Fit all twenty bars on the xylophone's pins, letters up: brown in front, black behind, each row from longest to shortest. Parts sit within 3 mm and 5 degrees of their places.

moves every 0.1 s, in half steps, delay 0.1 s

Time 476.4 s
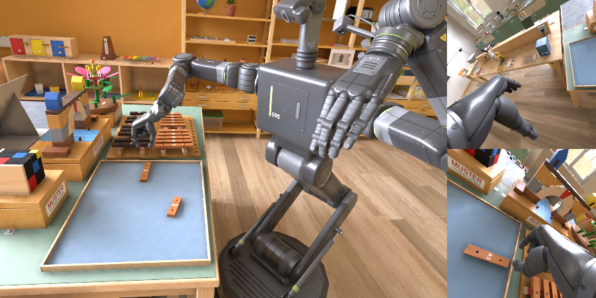C526 R434619494499600500400499500017t515524624i515569626m507543574r490540566l478539560e459558571 L550542364500600500577500564096t515512623i521394624m504394625r487393622l472396602e620551366

R511560463498486499500
R505546485500494500500
R503528495
R500512500e497498492
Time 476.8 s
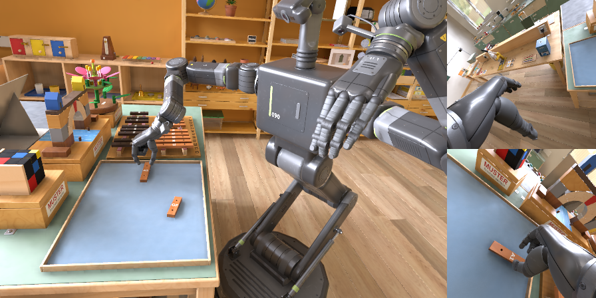C526 R436630487500600500400500491017t515524624i515569626m507543574r490540566l478539560e457562566 L550542364500600500577500564096t515512623i521394624m504394625r487393622l472396602e620551366

hold
hold
hold
hold
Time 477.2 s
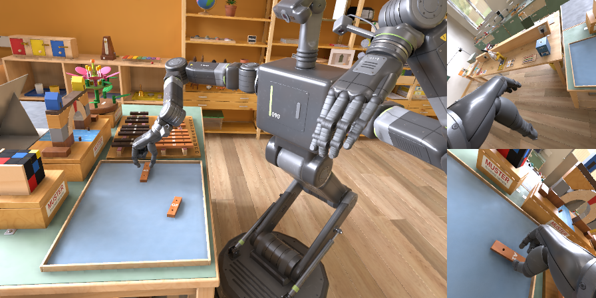C526 R436631487500600500400500491017t515524624i515569626m507543574r490540566l478539560e456561565 L550542364500600500577500564096t515512623i521394624m504394625r487393622l472396602e620551366

hold
hold
R503500504
hold
R503498504
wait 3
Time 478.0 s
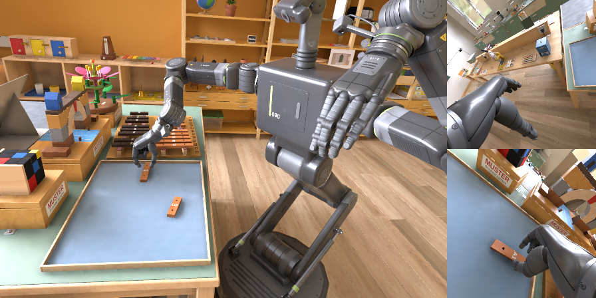C526 R436631487500600500400500491017t515524624i515569626m507543574r490540566l478539560e457561566 L550542364500600500577500564096t515512623i521394624m504394625r487393622l472396602e620551366

R501512503
R501526503
R502530501
R500522500
R500512500
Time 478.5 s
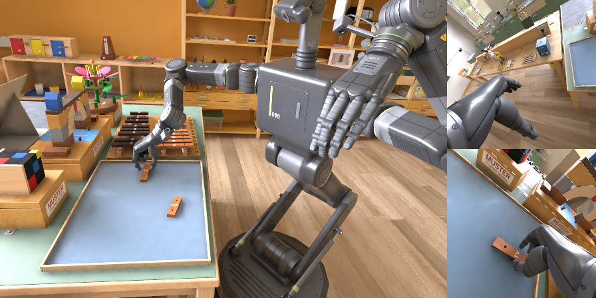C526 R436636488500600500400500491017t515524624i515569626m507543574r490540566l478539560e456563565 L550542364500600500577500564096t515512623i521394624m504394625r487393622l472396602e620551366

hold
hold
Rt499502500i500496500
Rt500504500i501494500
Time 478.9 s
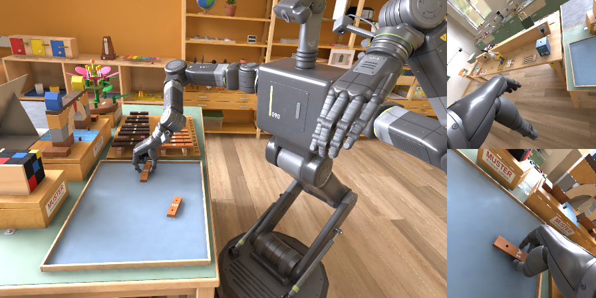C526 R436637488500600500400500491016t515525624i515569626m507543574r490540566l478539560e456563565 L550542364500600500577500564096t515512623i521394624m504394625r487393622l472396602e620551366

Rt500504500i501493500
Rt500504500i501493500
Rt500501500i500497499
Rt500505499i500494498m499500499r500500499l500500499
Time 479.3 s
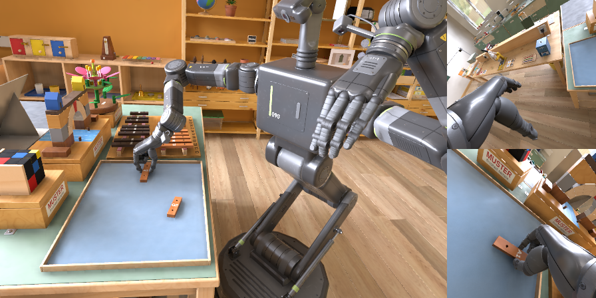C526 R436637487500600500400500491011t515527625i516563626m507543574r490540566l478539560e456563565 L550542364500600500577500564096t515512623i521394624m504394625r487393622l472396602e620551366

R502498501m500500497r500500497l501500497
R502488501t501507499i501494499
R501472503m500500497r500500497
R494448508499496502500m500500497r500501497l500501498
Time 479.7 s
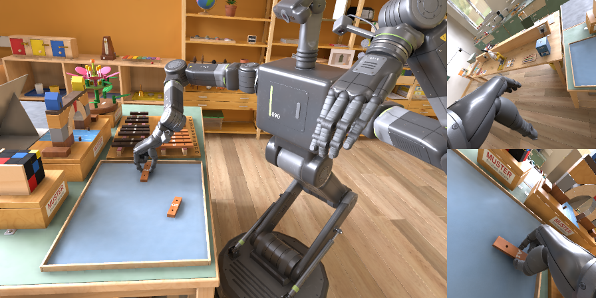C526 R436635488500600500400500491010t515528625i515563626m507543571r490540563l479539557e457562565 L550542364500600500577500564096t515512623i521394624m504394625r487393622l472396602e620551366

R488426516500490500500m500500497
R475416534500480500500
R462420551498470499500
R456440563498462499500
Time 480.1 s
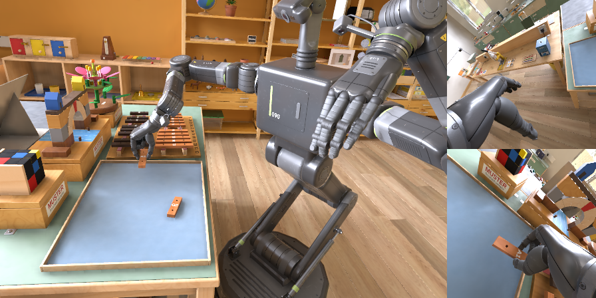C526 R431621493500600500402500479010t515528625i516563626m507543568r490541561l479540555e462557577 L550542364500600500577500564096t515512623i521394624m504394625r487393622l472396602e620551366

R454458569500460500500
R457480570500458500500t500505498m500501499r500501499l500500499
R462490570500458500500
R468496571500458500500
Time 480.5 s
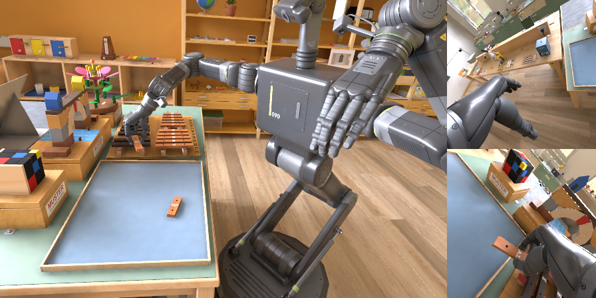C526 R423615507500600500412500452011t515528624i516563626m507544567r490542560l478540555e475556591 L550542364500600500577500564096t515512623i521394624m504394625r487393622l472396602e620551366

R475498570500460500500
R481500571500460500500
R488498572500458500500e543504534
R498496574499458502500e542506529
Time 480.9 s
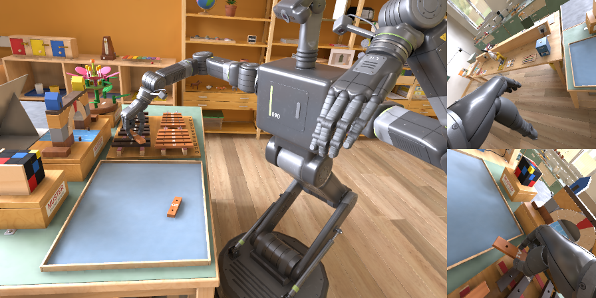C526 R419615521501600500429500430011t515528624i516563626m507544567r490542560l478540554e484556599 L550542364500600500577500564096t515512623i521394624m504394625r487393622l472396602e620551366

R507496574499458502500e541508526
R515498576500460500500e540506524
R524500576500458500500e540510524
R531498579500458500500e544512523
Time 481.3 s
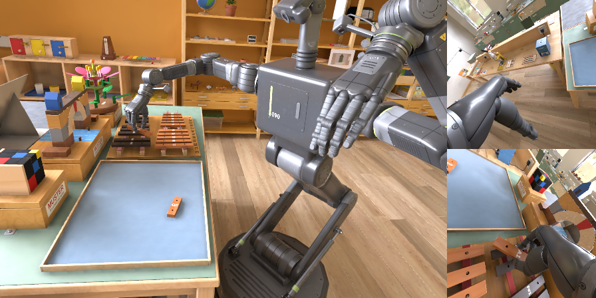C526 R421615537500600499450500413011t515528624i516563626m507544567r490542560l478540554e492558604 L550542364500600500577500564096t515512623i521394624m504394625r487393622l472396602e620551366

R537496580500458500500
R546500580501458498500
R550498580500458500500
R556498582500458500500
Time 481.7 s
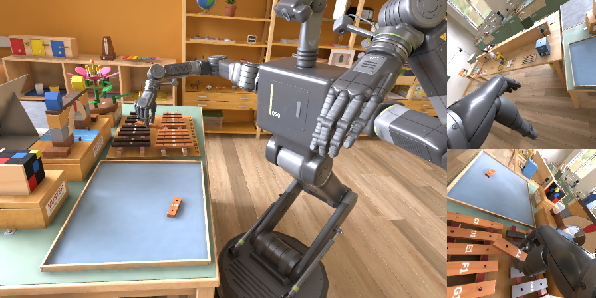C526 R429615553500600499477499403011t515528624i516563626m507544567r490542560l478540554e501560608 L550542364500600500577500564096t515512623i521394624m504394625r487393622l472396602e621551366

R561500585502458501500
R566506585502458501500e547512514
R567514583501460498500e546514511
R557524570501466498500
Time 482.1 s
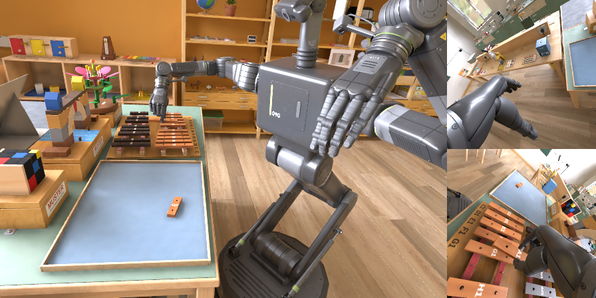C526 R442617570500600499504499400011t515528624i516563626m507544567r490542560l478540554e511562611 L550542364500600500577500564096t515512623i521394624m504394625r487393622l472396602e620551366

R544530552501474498500
R526528530503484499500
R513524515
R504512502
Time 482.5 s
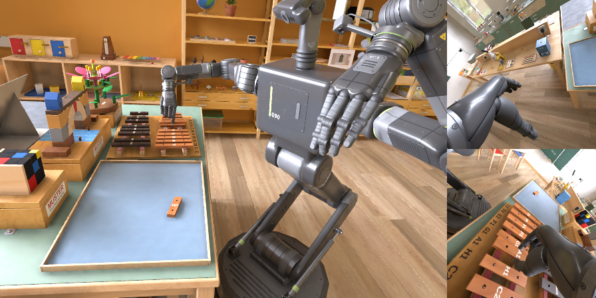C526 R448622577500600499517499401011t515528624i516563626m507544567r490542560l478540554e514563612 L550542364500600500577500564096t515512623i521394624m504394625r487393622l472396602e620552366

hold
hold
R499498497
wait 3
R498498495
hold
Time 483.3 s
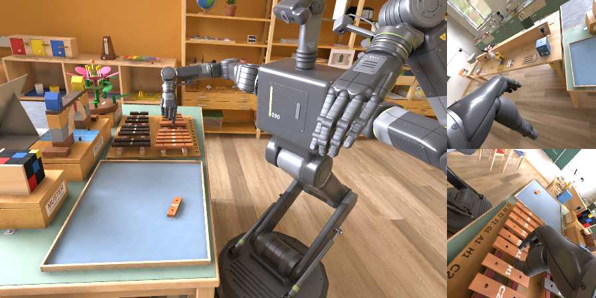C526 R448623577500600500517500401011t515528624i516563626m507544567r490542560l478540554e514563612 L550542364500600500577500564096t515512623i521394624m504394625r487393622l472396602e620552366

hold
hold
R501500498
R501504498
R500508496500502500500
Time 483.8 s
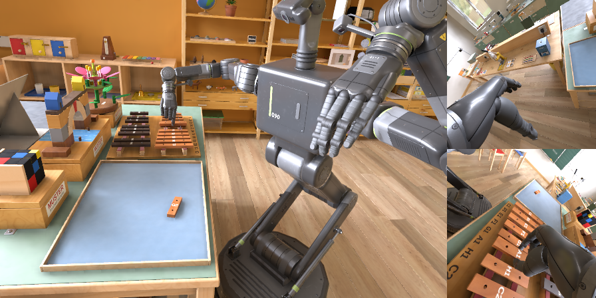C526 R448623577500600500517500401011t515528624i516563626m507544567r490542560l478540554e514563612 L550542364500600500577500564096t515512623i521394624m504394625r487393622l472396602e620552366

R499508497
R501510498
R501512498
R501510498
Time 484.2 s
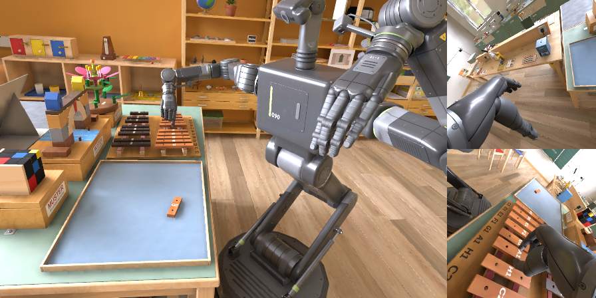C526 R448626577500600500516500401011t515528624i516563626m507544567r490542560l478540554e514563612 L550542364500600500577500564096t515512623i521394624m504394625r487393622l472396602e620552366

hold
hold
hold
R499506497t500503500i500497499
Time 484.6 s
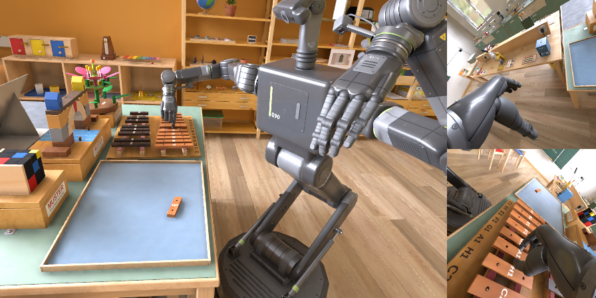C526 R448627577500600500516500401011t515528624i516563626m507544567r490542560l478540554e514563612 L550542364500600500577500564096t515512623i521394624m504394625r487393622l472396602e620552366

R499512497t499500500i500499500
R498510499t500499500i500501500
R500504500t500499500i500502500
Rt501498500i500503500
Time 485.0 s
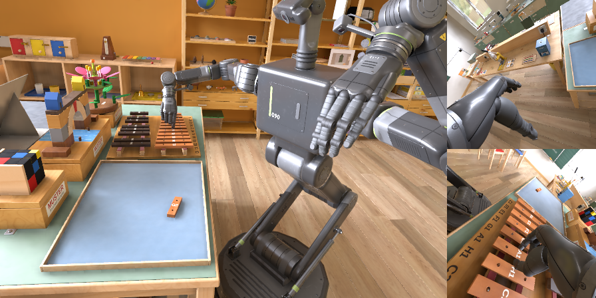C526 R448629577500600500516500401012t515527624i515564626m507544567r490542560l478540554e513564611 L550542364500600500577500564096t515512623i521394624m504394625r487393622l472396602e620552366

R501498498t500496500i500503500
R500488500t501495500i500504500
R499472497500498500500t500494500
R493452481500496500500t500494500
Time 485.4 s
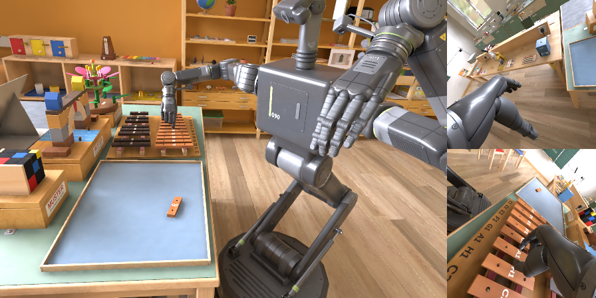C526 R448627577500600500516500401017t515523624i516568626m507544567r490542560l478540554e514563612 L550542364500600500577500564096t515512623i521394624m504394625r487393622l472396602e620552366

R487438458500490500500t500498500i500503499m500500502r500499502l500500501
R477442427500484500500t500502500i500501499m500499503r500498503l500500502
R469458403501476498500t500504501m500499505r500498503l500500503
R463478387501472498500m500500505r500499503l500500502
